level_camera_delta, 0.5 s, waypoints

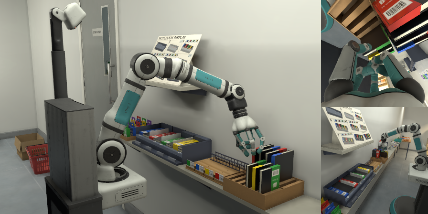R 367 448 1332, 24 91 -33, 54 -40 -74, 38, tips 0 -25 147, -15 4 117, 17 23 146, -16 23 146, 20 7 90. Base. Camera 637, 0 19 98, 100 2 0

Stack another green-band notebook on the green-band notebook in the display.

R514496480503505501501t500500500i498501496m500500500r500500499l500499503 B500500500
